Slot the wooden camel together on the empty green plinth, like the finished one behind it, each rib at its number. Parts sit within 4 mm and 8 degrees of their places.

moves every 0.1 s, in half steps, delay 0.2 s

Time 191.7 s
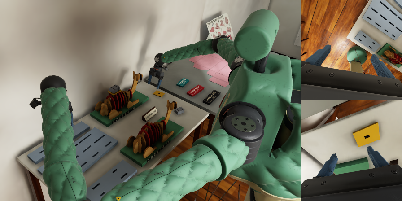C536 R515804720480596483563499423082e619688670 L419694461500600500533500595110e467656344

R522496487507572486500e503482503
R521508485503572485500
R523514485500574484500
R525516482500574484500
R525516482498572484500
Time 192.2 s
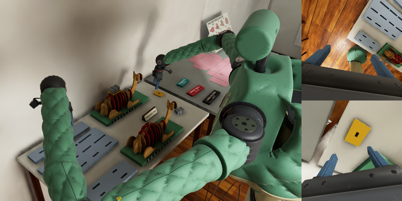C536 R520805717487599499501499400082e624682671 L419694461500600500533500595110e467656344

R524518480497570486500
R523522483495558489500
R519522483496540493500
R512514489499520496500
R505502493500508498500
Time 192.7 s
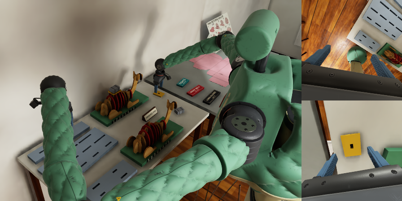C536 R525811713499600500449500414082e623684670 L419694461500600500533500595110e467656344

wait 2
R502496498
hold
R500498498
hold
R500498498
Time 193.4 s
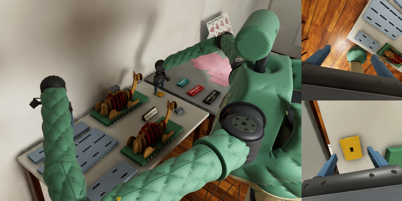C536 R525812713500600500446500416082e622684670 L419694461500600500533500595110e467656344

hold
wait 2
R504508499
R504522499500498500500
R502532498
R502528498500500500460
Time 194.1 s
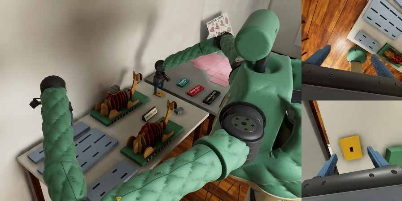C536 R526814713500600500446500416082e621686670 L419694461500600500533500595110e467656344

R502514498500500500460
R502502498500500500460
R502496498500500500460
R502494498500500500490
R502494498500500500490
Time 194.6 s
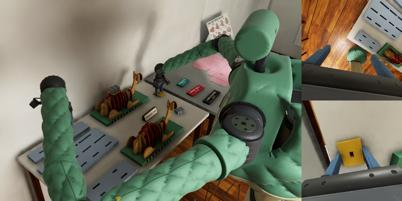C536 R526819713500600499447500416055e619688669 L419694461500600500533500595110e467656344

R502492498500500500490
R501476496
R500454490
R496430466500494502500
R492416438498488502500e526460506
